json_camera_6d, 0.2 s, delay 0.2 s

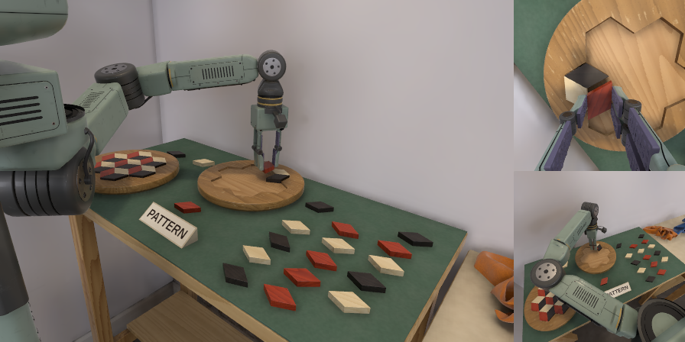R 28 -28 961, -3 92 38, -94 11 -33, 33. Base. Camera 1270, 3 -92 -38
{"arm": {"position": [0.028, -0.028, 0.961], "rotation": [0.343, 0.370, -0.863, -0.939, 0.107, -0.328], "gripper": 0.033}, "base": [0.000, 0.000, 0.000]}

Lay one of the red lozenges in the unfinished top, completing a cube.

{"arm": {"position": [0.028, -0.018, 0.965], "rotation": [0.345, 0.370, -0.863, -0.938, 0.108, -0.329], "gripper": 0.025}, "base": [0.000, 0.000, 0.000]}
